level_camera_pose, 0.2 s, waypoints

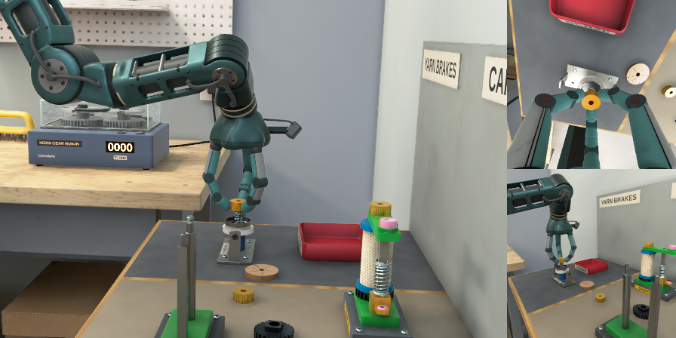R -18 275 1075, 0 100 0, -32 -1 -95, 24, tips 0 -21 152, 17 10 152, -17 10 152. Camera 365, 1 20 98, 100 -3 0
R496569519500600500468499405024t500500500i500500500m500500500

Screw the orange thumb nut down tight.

R495569519500600500427499432009t500515493i485491492m517491490
